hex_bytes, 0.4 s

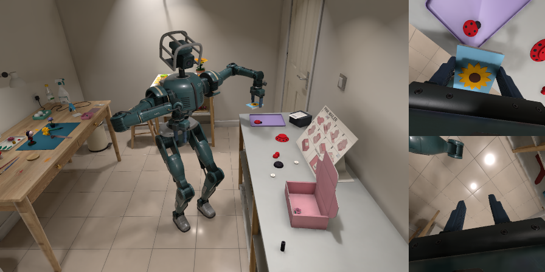R -171 732 1270, 0 100 0, 87 0 -49, 45. L 341 753 1775, -1 100 0, 48 0 -88, 76. Base. Camera 935, -3 49 87, 100 5 0

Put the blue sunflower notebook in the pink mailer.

8008008008008008009798008008008008008005659C171E718
